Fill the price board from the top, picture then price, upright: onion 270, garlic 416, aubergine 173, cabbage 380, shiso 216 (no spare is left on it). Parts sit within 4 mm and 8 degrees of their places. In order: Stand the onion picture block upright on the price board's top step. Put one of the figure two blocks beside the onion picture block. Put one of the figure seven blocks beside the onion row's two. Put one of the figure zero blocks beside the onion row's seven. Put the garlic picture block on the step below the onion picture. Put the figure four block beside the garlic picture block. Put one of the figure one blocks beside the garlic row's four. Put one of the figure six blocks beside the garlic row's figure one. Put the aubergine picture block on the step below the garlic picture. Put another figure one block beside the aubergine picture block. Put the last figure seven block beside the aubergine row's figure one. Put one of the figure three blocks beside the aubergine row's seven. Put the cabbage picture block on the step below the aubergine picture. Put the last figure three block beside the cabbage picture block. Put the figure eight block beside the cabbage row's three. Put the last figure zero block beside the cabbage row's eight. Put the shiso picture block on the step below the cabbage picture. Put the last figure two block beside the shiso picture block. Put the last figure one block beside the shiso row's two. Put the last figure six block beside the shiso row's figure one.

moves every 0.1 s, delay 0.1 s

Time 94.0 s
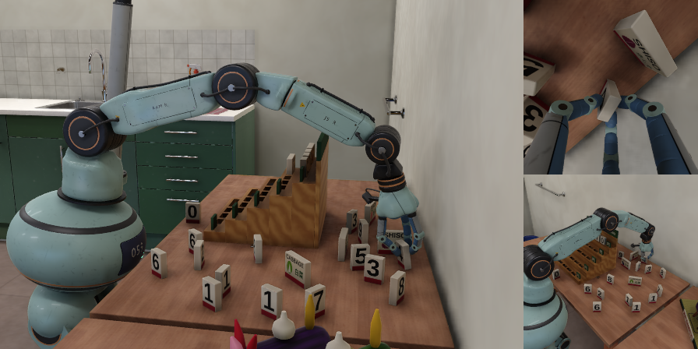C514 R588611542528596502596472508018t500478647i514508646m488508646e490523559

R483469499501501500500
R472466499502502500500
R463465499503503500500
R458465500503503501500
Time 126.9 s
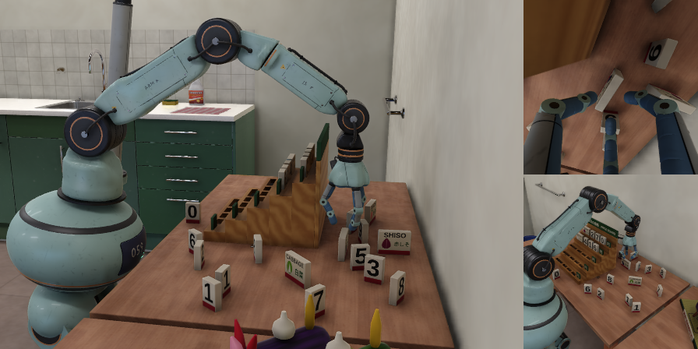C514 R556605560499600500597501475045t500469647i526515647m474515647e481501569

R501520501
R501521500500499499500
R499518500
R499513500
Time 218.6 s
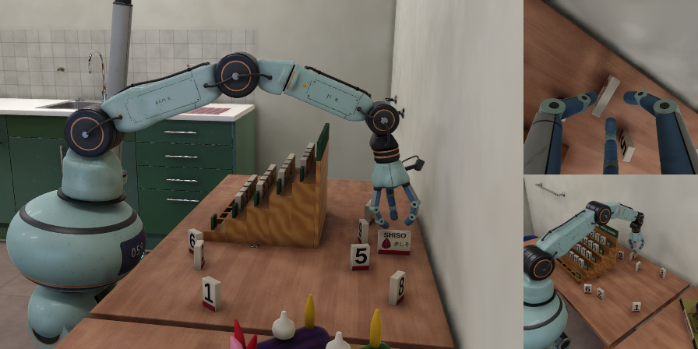C514 R586604563519598498489500401044t500469646i526515646m474515646e491519571

R500515501
R500520501
R500520500
R500518500
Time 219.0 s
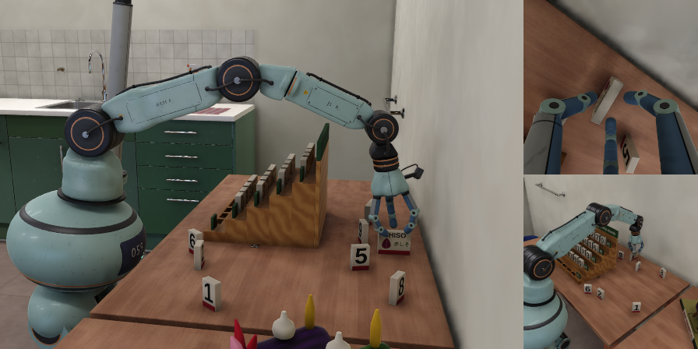C514 R586611563519598498489500401044t500469646i526515646m474515646e492522571

R500513500
R500507500
hold
hold
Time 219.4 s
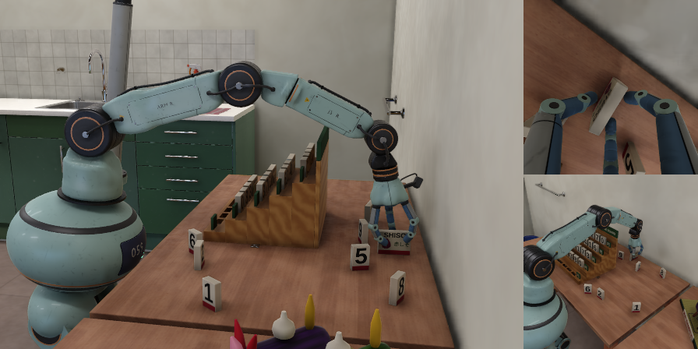C514 R586615563519598498489500401044t500469646i526515646m474515646e493524571

hold
Rt500510500i493496501m507496501
hold
Ri492496501m508495501
Ri491495499m509495499
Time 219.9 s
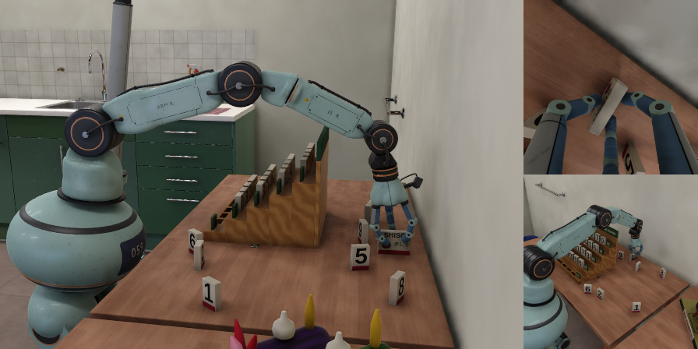C514 R586615563519598498489500401028t500479647i519511648m481511648e493524571

Ri493496499
hold
Ri495497499m505496499
Ri493496498m506495498
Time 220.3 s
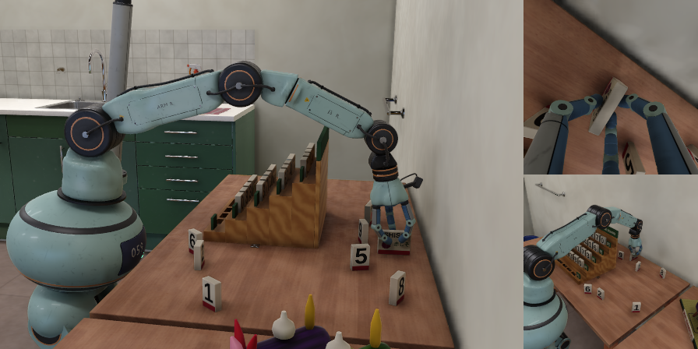C514 R586615563519598498489500401021t500478647i515509647m486509647e493524571

Rt500503499i492495497m507495497
Rt500504499i492495497m507495497
Rt500506498i495496497m505496497
Rt500507498i497497498
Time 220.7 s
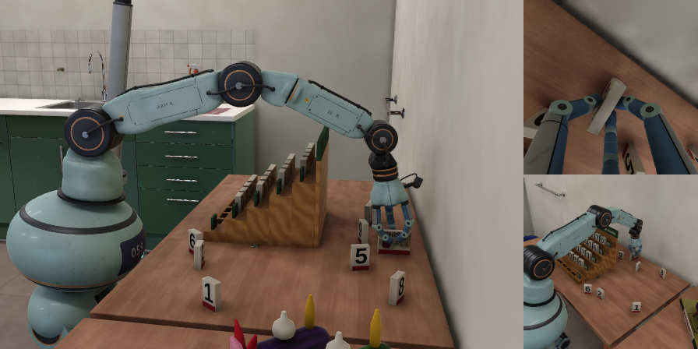C514 R586615563519598498489500401016t500477647i511507646m488507647e493524571

R500499500
R500494500
R500487500
R500478500
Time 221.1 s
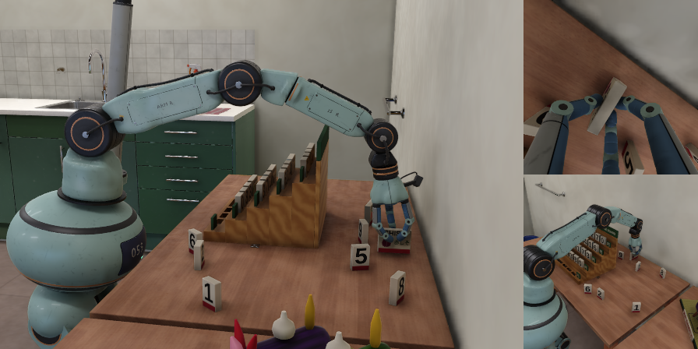C514 R586612563519598498489500401016t500478647i511507646m488507646e492523571

R499471500
R499470500
R501473500
R501480500
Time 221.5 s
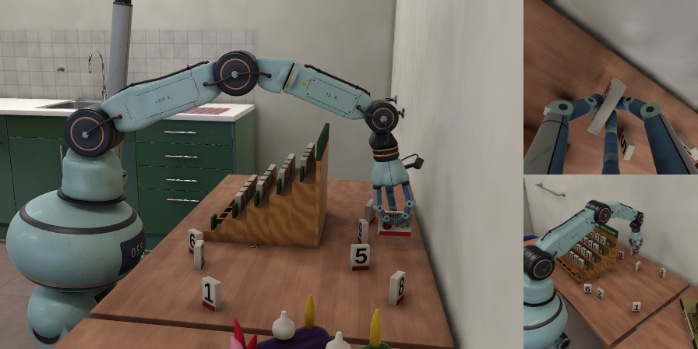C514 R586600563519598498489500401016t500478647i511507646m488507646e490517571

R501486500
R500493500
R500498500
hold
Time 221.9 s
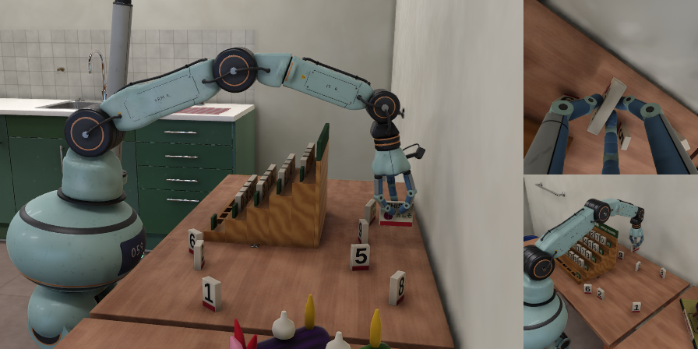C514 R586596563519598498489500401016t500478647i511507646m488507646e490516571

hold
B499500500
B495496500
B488489500
B480481500
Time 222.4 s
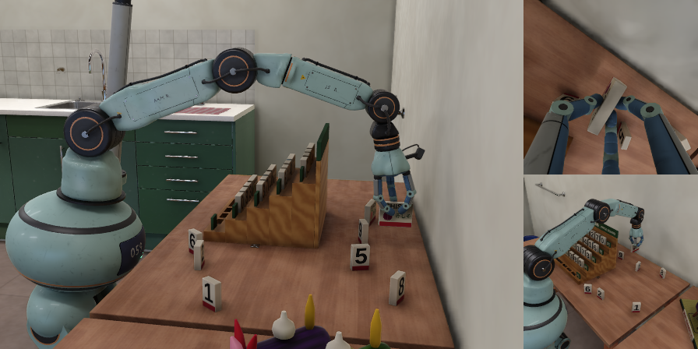C514 R584597562519598498489500401016t500478647i511507646m488507646e487516570

B473474500
B468469500
B466468501
B467469501
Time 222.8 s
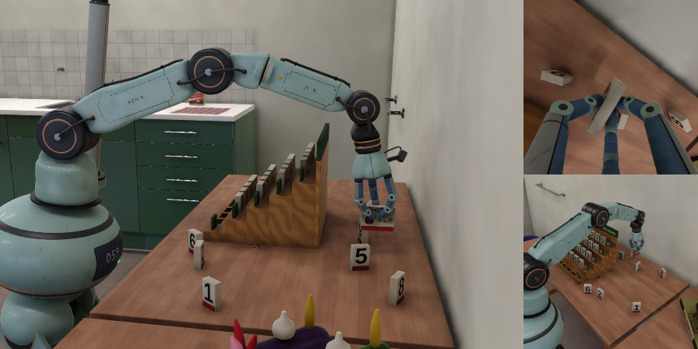C514 R566596551519598498489500401016t500478647i511507646m488507646e472516560

B471473500
B477478500
B484484500
B492492500
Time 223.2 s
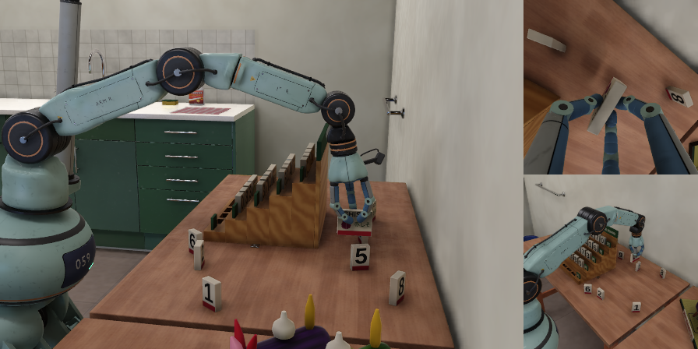C514 R556596544519598498489501401016t500478647i511507646m488507646e460516552

hold
hold
hold
R499499499
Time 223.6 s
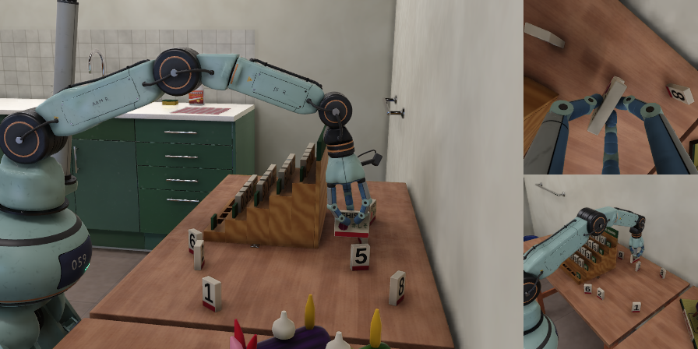C514 R556597544519598498489500401016t500478647i511507646m488507646e459516552

hold
hold
hold
R493494502500497500500
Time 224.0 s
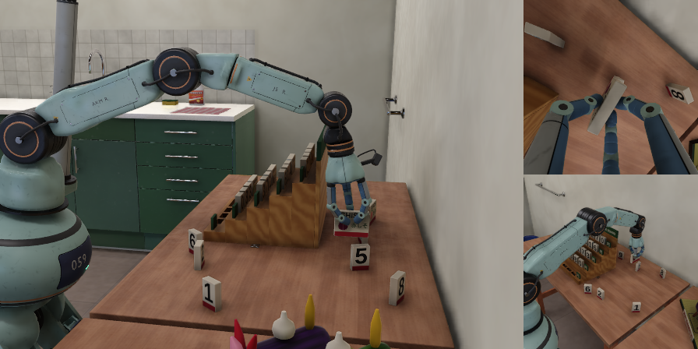C514 R556596544519598498489500401016t500478647i511507646m488507646e459516552

R484488505500494500500
R472478509500490500500
R463472513500487501500
R457470515499485501500
